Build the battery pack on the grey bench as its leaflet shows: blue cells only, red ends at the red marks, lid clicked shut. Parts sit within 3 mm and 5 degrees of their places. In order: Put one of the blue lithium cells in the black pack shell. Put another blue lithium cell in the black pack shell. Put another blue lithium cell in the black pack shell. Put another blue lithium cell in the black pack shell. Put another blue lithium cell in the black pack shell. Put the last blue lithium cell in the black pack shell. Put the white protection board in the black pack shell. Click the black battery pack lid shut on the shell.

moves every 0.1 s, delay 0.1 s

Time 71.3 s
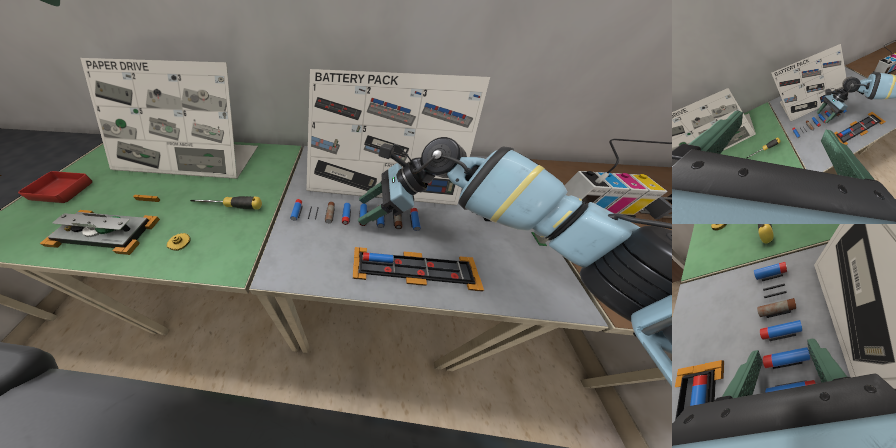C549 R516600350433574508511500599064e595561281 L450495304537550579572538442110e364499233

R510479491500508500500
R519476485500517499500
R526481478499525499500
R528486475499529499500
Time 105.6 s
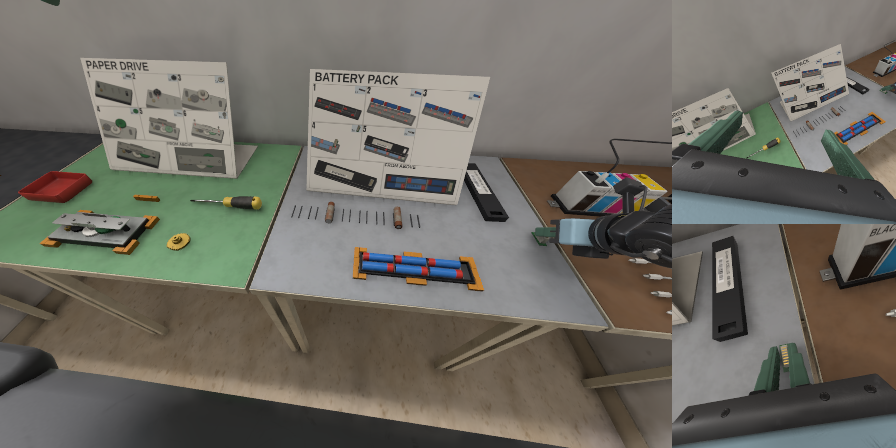C549 R622601333507575565599500489009e642549224 L450495304537550579572538442110e364499233

hold
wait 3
R493488498
R484476494
R469473487
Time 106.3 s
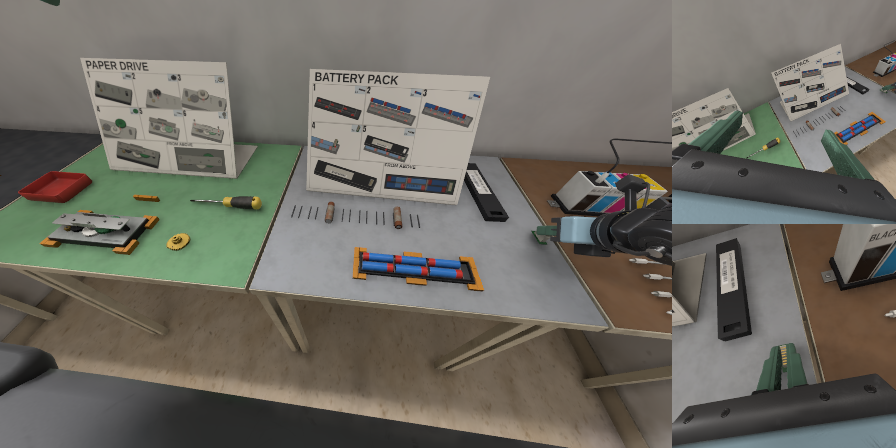C549 R621599333507575565599500489009e642549224 L450495304537550578572538442110e364499233

R456478481500501500500
R448485478
R446490477e496498514
R445496476
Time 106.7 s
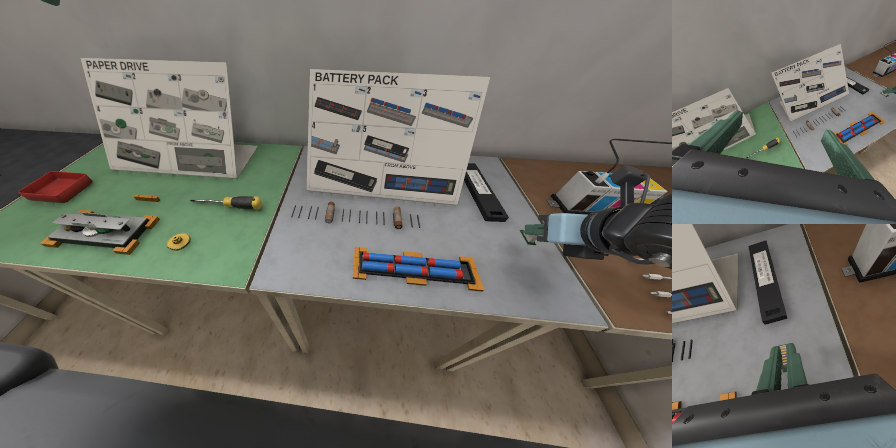C549 R601589324508575565599500488009e642548225 L450495304537550579572538442110e364499233

R445499477
R446505477499501500500
R450508479
R462513483e488510528
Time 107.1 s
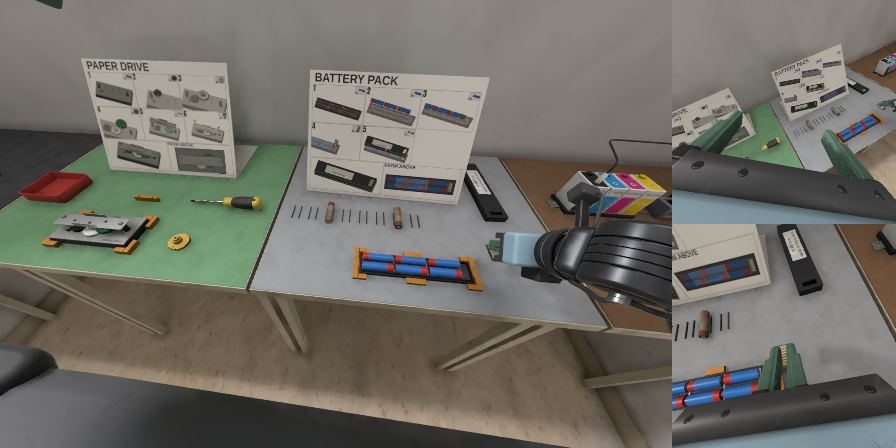C549 R580589315509575565599500487009e639550235 L450496305537550579572538442110e364500233

R475515489
R488509495
hold
hold
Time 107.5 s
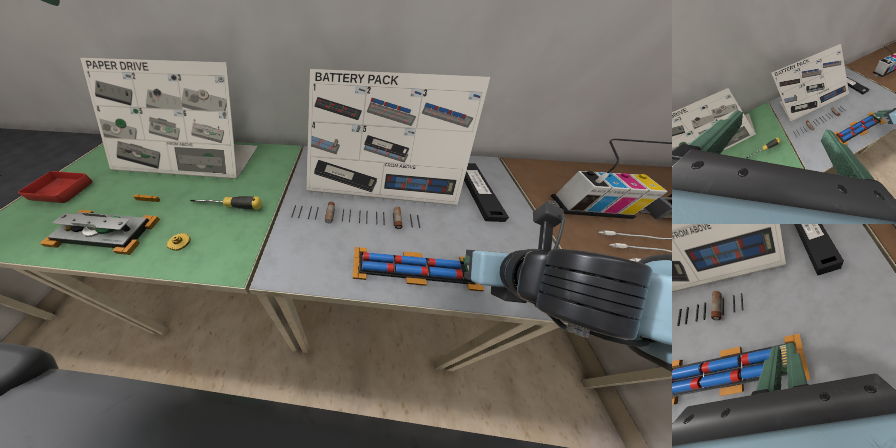C549 R568594310509575565599500487009e635554244 L450495304537550579572538442110e364499233

hold
R500502500
R501504501
R501505501
R501505501
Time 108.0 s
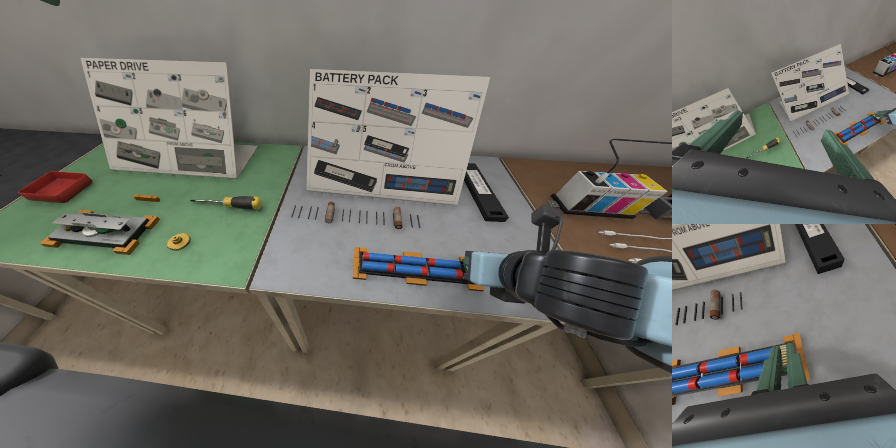C549 R569595310509575565599500487009e635554244 L450495304537550579572538442110e364499233

R500506501
R500506500
R500506500
R500505500
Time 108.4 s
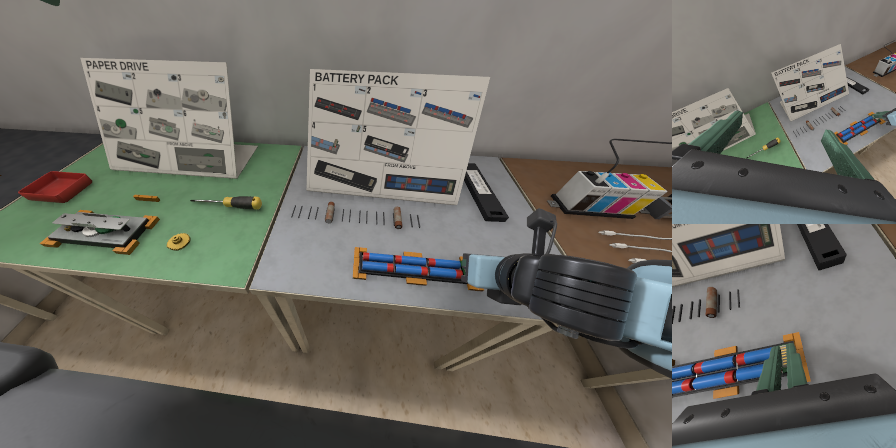C549 R569598311509575565599500487009e635555243 L450495304537550579572538442110e364499233

R500505500
R500505500
R500504500500500501508
R500502500
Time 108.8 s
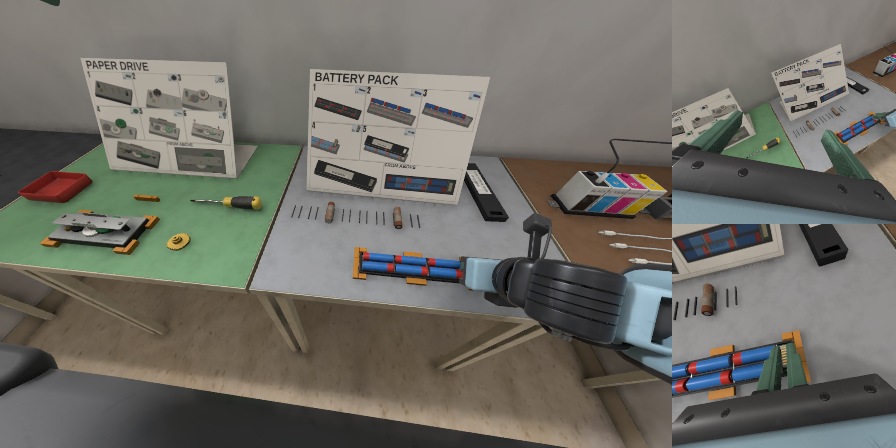C549 R569600311509575565599500487010e634556243 L450495304537550579572538442110e364499233

R500501500500500500500
R500500500
hold
hold
R507490506
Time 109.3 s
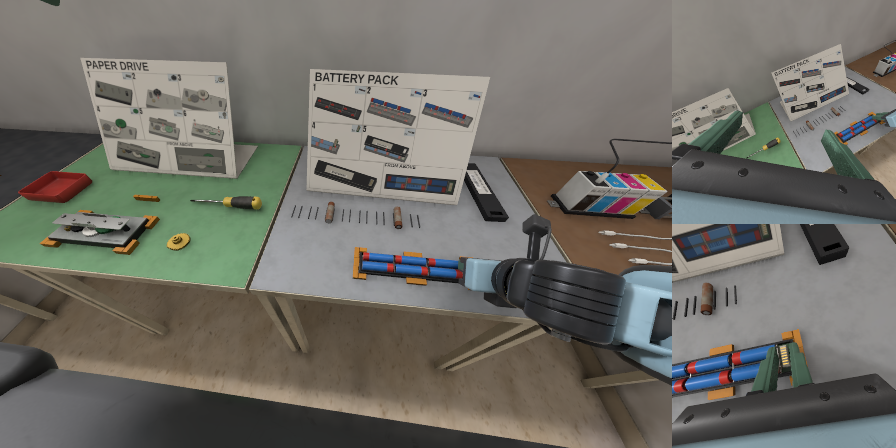C549 R569600311508575565599500487017e634557243 L450495304537550579572538442110e364499233

R517480513500500500540
R529478525500499500540
R538481536500499500540e508483487
R542486544500499500540
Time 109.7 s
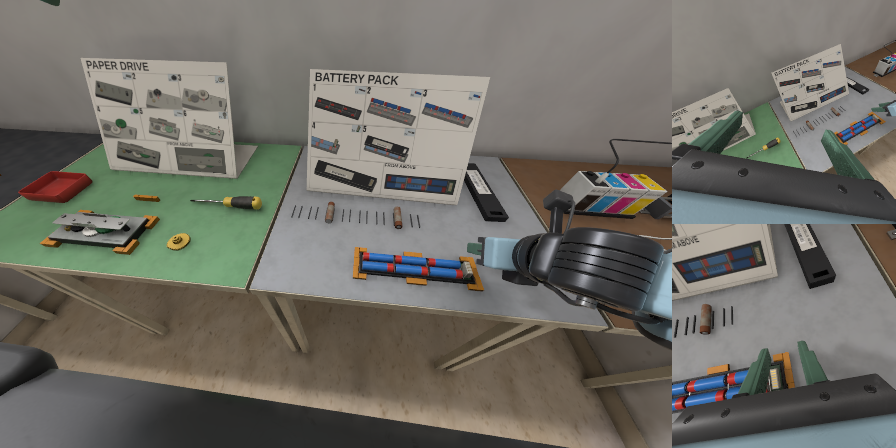C549 R578593318508576565599500488045e637553240 L450495304537550579572538442110e364499233

R541490548501498500500
R538494552501498500500
R534496555501498500500
R529499558500497500500e487499527
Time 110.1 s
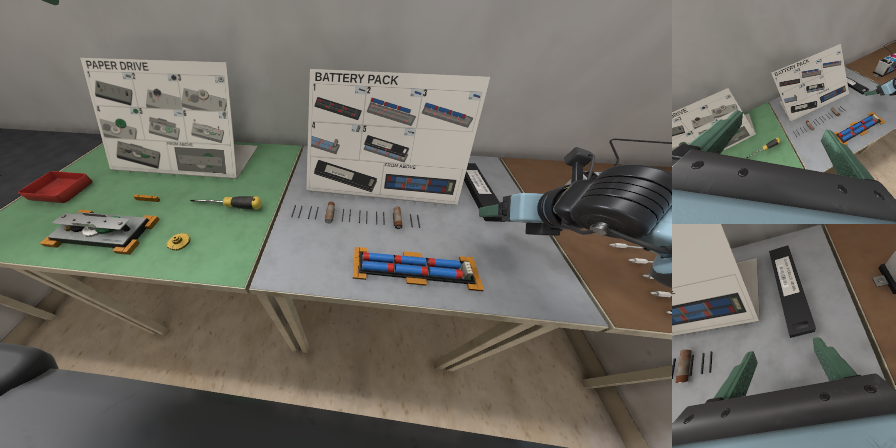C549 R595589340506575565600500490078e637549240 L450495304537550579572538442110e364499233

R523502559e482500533
R515506558501498499500e477503538
R508510554501498499500e473506539
R503513542e475506532
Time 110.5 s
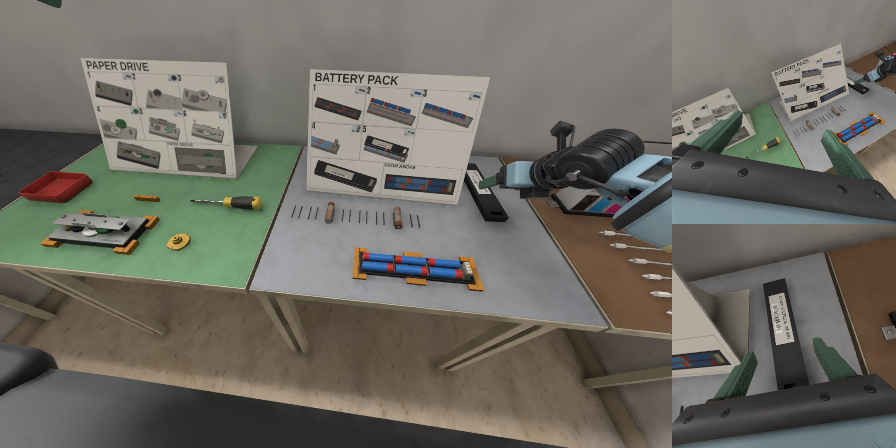C549 R603589362504576565600500494078e630550254 L450496304537550579572538442110e364499233

R499515528500499500500
R498511513
hold
R499501500
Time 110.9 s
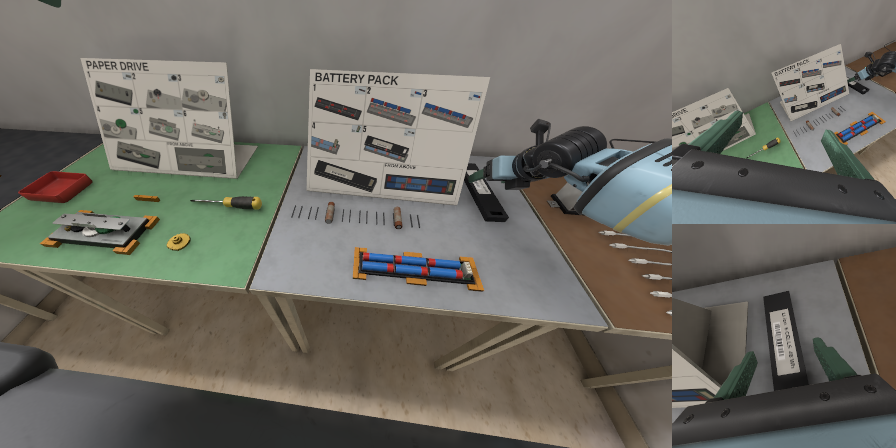C549 R604594375503576565600500496078e621552264 L450496304537550579572538442110e364499233

hold
hold
hold
R499509503501501500500
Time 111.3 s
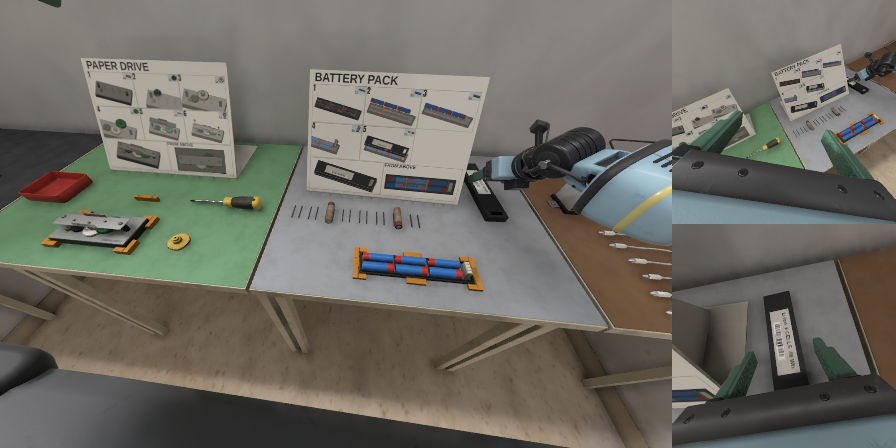C549 R604594375503576565600500496078e621552264 L450496305537550579572538442110e364500233

R499518506
R500521506500501500500
R501516503
R500509501
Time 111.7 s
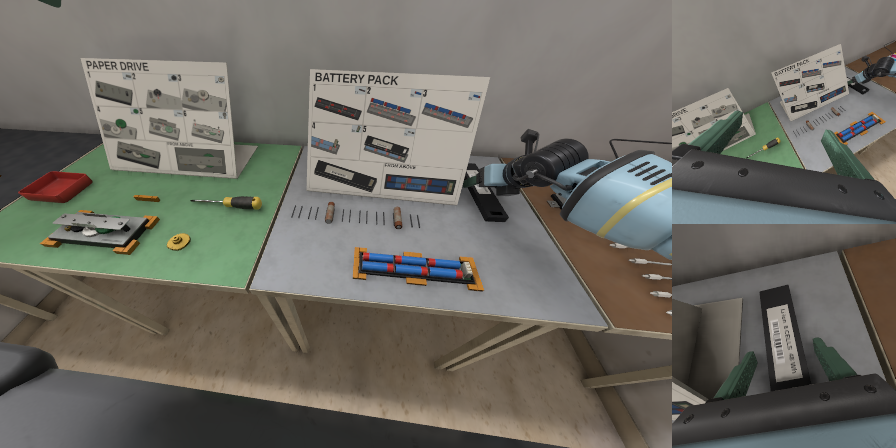C549 R604601377504575566600500494078e619555265 L450496305537550578572538442110e364499233

hold
hold
R500500500500501500462
hold
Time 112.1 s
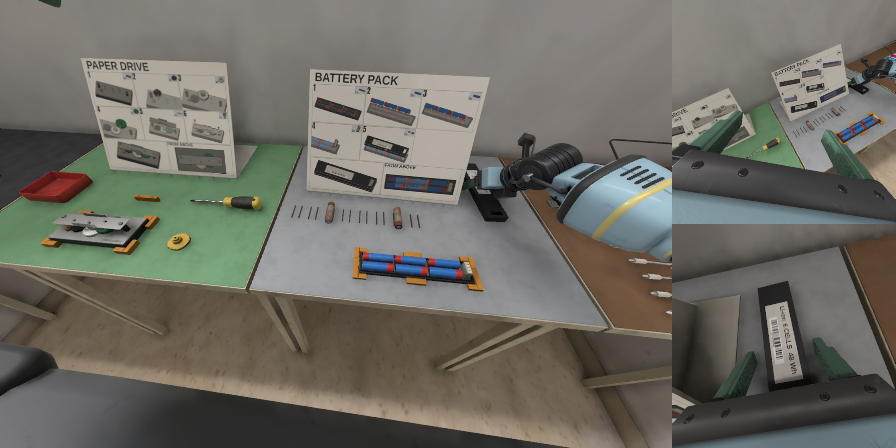C549 R604603377504575566600500494077e619556266 L450496305537550579572538442110e364500233

hold
hold
hold
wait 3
R499487495
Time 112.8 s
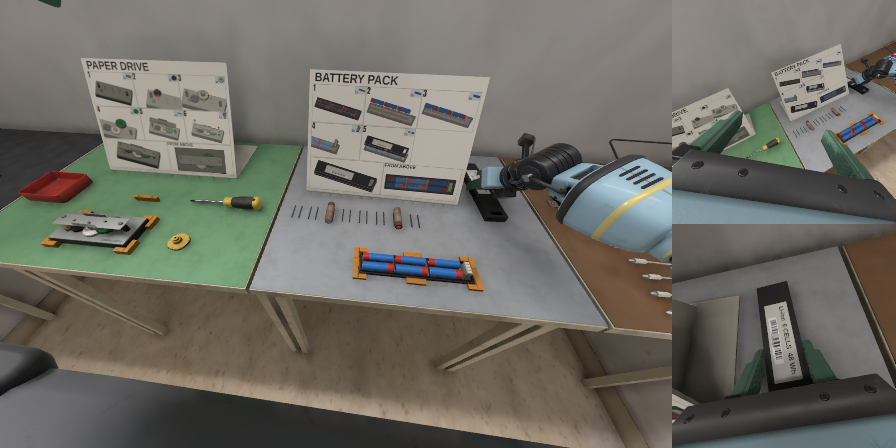C549 R604603377504575566600500493051e619556266 L450496304537550579572538442110e364500233

R498474489
R497466476
R495465463
R493468454
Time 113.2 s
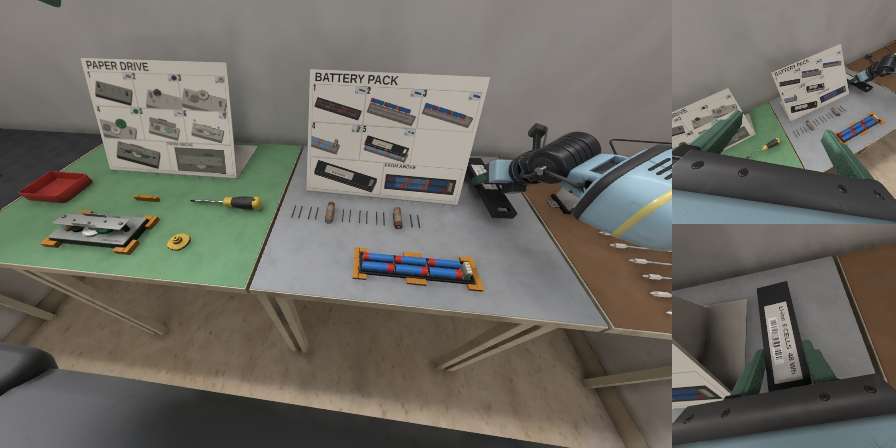C549 R603594372505575566600500493051e623552261 L450496305537550578572538442110e364500233

R490472451
R488477449499499500500e522487465
R486480448499497500500e519487466
R483483447499494501500
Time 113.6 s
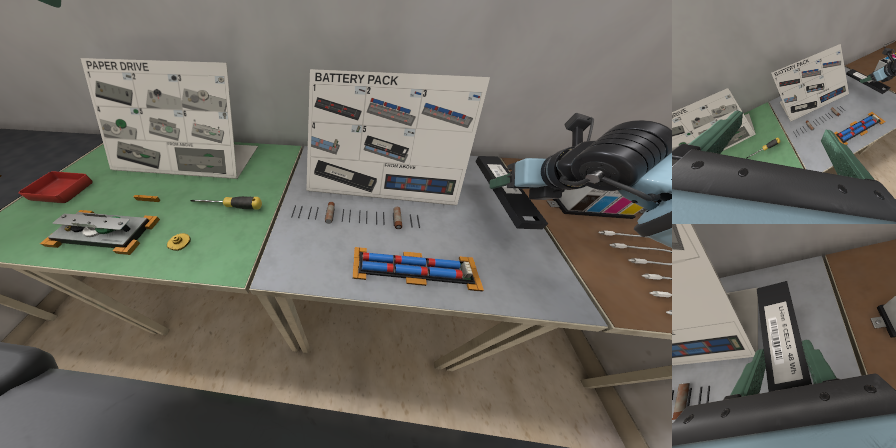C549 R599581351505575566600499493051e634547247 L450496305537550578572538442110e364500233

R481485447499491501500
R477488448499485500500
R473491449499480500500
R470496455500476501500
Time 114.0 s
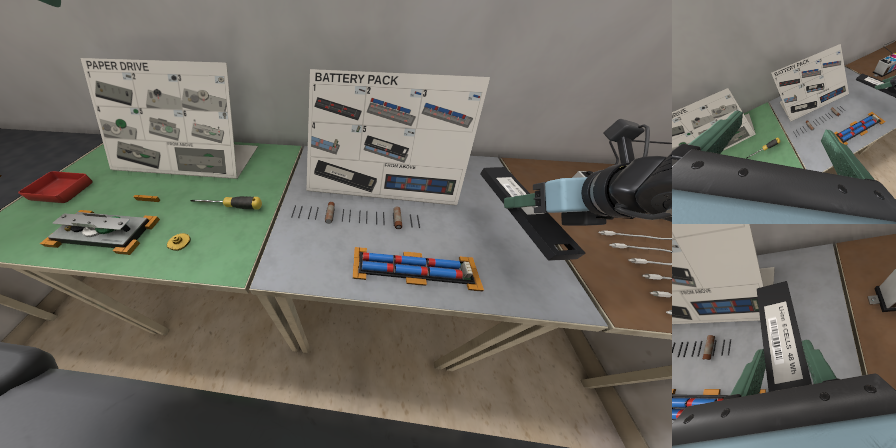C549 R591575328496575566600499507051e640544231 L450496305537550578572538442110e364500233

R470500463500474501500
R470503472499473501500
R470506479499473501500
R470509486500473501500
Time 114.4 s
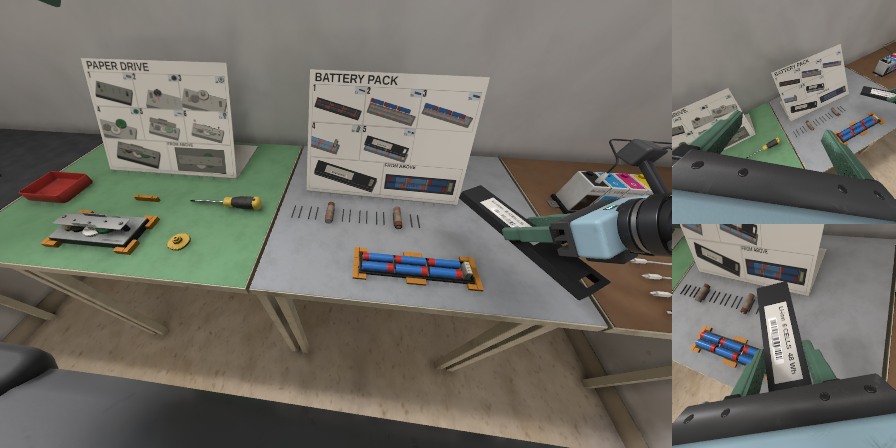C549 R579575312473575560590499543051e643543220 L450496304537550579572538442110e364500233

R471510492500473501500e499501510
R472512497500473501500
R473514502500473500500
R472518507500473500500
